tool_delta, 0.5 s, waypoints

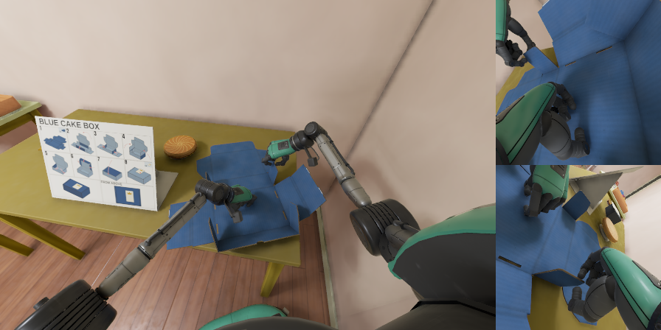R 114 526 531, -7 97 24, -100 -7 -2, 5, tips 17 32 106, 18 61 108, 6 43 74, -10 40 66, -21 39 59. L -8 595 358, 0 100 0, -77 0 -64, 19, tips 14 -23 105, 17 -71 105, 6 -44 73, -10 -41 65, -21 -39 59. Base. Head -18 42. Camera 592, 1 71 71, 100 -2 0

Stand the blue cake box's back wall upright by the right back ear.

R502499509500500500495t500504500i501492500m500500500r500500500l500500500 L501503511499500500503t502501502i499498502m500500500r500500500l500500500
